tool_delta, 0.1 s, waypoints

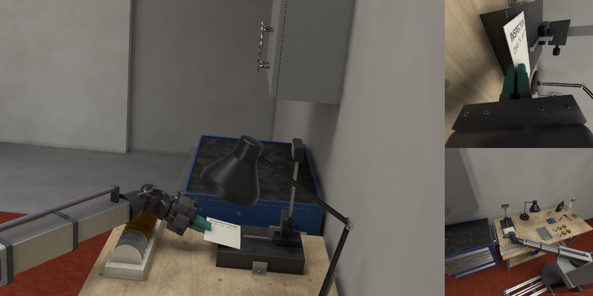R 10 723 1503, 92 40 -3, 40 -92 -1, 2. Base. Camera 794, 2 30 95, 100 -8 0

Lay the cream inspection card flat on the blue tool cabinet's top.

R508512492491503498498
